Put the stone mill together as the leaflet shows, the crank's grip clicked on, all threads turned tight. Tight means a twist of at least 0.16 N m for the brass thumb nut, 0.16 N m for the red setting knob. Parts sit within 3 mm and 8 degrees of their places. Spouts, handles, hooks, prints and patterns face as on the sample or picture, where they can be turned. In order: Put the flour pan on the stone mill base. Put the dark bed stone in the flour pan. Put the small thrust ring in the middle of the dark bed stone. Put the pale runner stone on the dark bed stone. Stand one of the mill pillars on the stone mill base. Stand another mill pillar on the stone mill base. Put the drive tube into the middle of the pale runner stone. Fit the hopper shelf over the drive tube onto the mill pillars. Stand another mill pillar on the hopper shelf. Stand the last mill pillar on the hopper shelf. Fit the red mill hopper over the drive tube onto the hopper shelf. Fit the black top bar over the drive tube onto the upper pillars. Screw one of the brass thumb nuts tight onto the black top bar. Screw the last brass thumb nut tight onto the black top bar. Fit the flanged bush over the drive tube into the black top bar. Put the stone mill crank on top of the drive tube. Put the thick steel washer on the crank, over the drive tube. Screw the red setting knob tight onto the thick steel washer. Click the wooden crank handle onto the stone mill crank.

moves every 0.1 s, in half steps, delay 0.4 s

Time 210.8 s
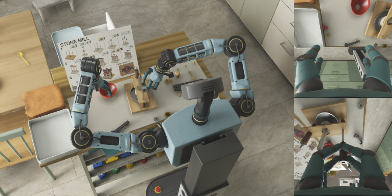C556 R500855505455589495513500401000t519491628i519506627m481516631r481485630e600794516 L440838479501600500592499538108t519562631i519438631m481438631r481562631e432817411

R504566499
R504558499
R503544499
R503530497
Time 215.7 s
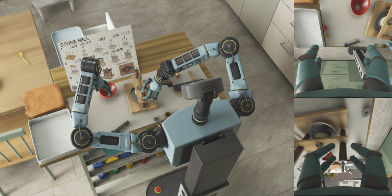C556 R500874505455589495512501401036t519474631i519526631m481526631r481474631e597798518 L440839480501600500592499538107t519562632i519439633m481439633r481561633e432817412

R600460535503462490500t500491500i500509500m500509500r500491500 L516600605502496501500t500509496i500484495m500484495r500516495e509502578
R616458544504446487500 L515602607t500496500i500506500m500506500r500494500e514506584
R626456551505436483500 L515604607504496501500t500511496i500482495m500483495r500518495
R632454555508428481500 L515602607t500507498
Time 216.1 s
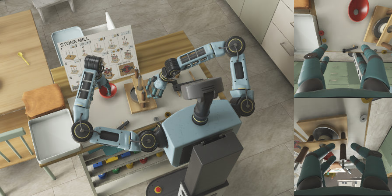C556 R509870507456590493517501402038t519473631i519527631m481527631r481473631e606798519 L441851493501600499592500539085t519554635i519453636m481453636r481547636e433817421

R635454556510426482500 L516596599
R637454557512424483500m500501500 L513584586502498501500i500494498r500506498
R637452557513426485500e562512481 L512562564m500497499
R638452555515424486500e557506478 L508542542504498501500
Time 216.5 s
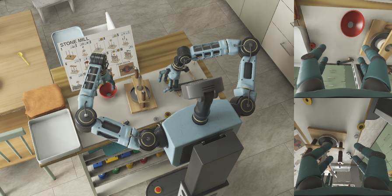C556 R527864514466593485545502411052t518465631i519534631m481534631r481466631e620802520 L443867510500600499591500541093t519557633i519447634m481448634r481552634e435818432

R638452555517424486500 L506522523
R637452553516424488500
R636452554518426489500
R638454555519426491500
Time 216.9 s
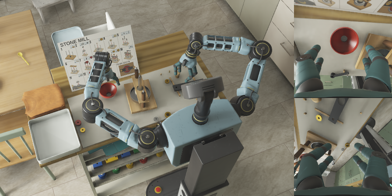C556 R553855526483597480582502443053t518465631i519535631m481535631r481465631e636806517 L445881525501600499591500542107t519562631i519439631m481439631r481561631e441823448

R638454555521426494500
R636454554520426498500e556518461
R627456550518432497500
R612462543515440498500
